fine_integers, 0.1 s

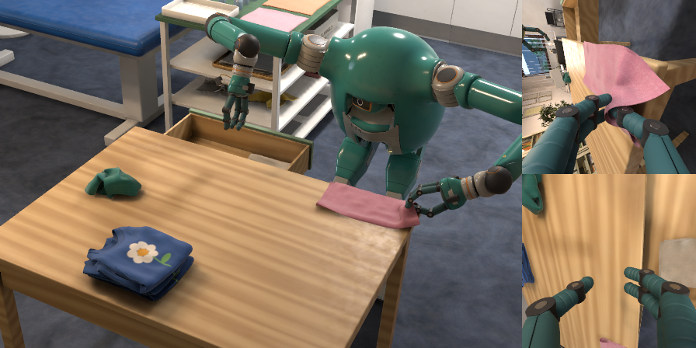R 549 -301 901, 43 1 -91, -91 1 -43, 40, tips 0 -29 145, 12 28 147, -12 28 147. L 583 275 827, 20 -85 -50, 0 51 -86, 0, tips 0 8 146, 12 -4 148, -12 -5 147. Base. Camera 2227 611 1978, -75 -36 -55, -45 89 2
54853,-30130,90110,-19711,19778,-4311,4013,0,-2928,14540,1151,2808,14661,-1152,2780,14659,58258,27548,82665,-1509,25705,-14730,0,0,768,14627,1151,-410,14766,-1151,-517,14724,0,0,0

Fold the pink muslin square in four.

54844,-30134,90107,-19707,19775,-4303,4027,0,-2879,14536,1151,2789,14656,-1151,2773,14653,58303,26234,83945,-1334,26629,-12859,0,0,-160,14216,1152,397,14432,-1151,217,14420,1,-1,0
